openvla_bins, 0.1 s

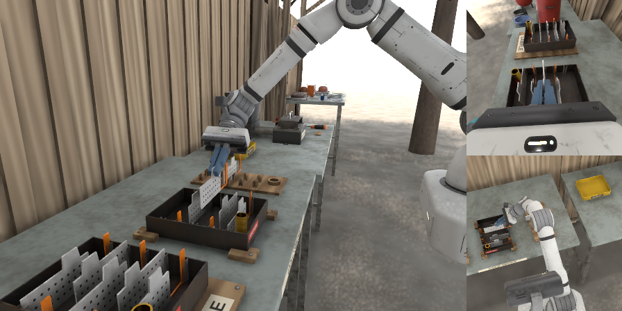R -44 34 741, -27 77 -58, -94 -9 32, 3. Base. Camera 372, 0 -96 -28

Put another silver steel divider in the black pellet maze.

127 131 124 128 128 128 0 128 128 128
